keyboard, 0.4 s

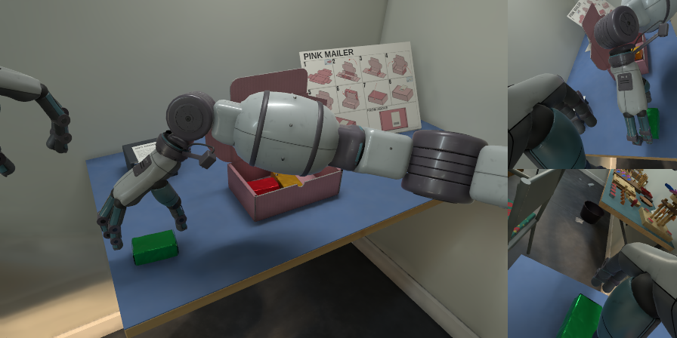R -208 475 512, 0 100 0, -94 0 -35, 104, tips 22 -4 153, 30 120 155, 6 122 155. L -352 274 476, 0 100 1, -55 1 -83, 61, tips 21 -17 153, 30 -99 155, 6 -99 154. Base. Camera 541, 0 54 84, 100 0 0

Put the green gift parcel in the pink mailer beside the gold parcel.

R> f28 x15 thumb 0 7 0 index 0 -4 0 middle 0 -6 0
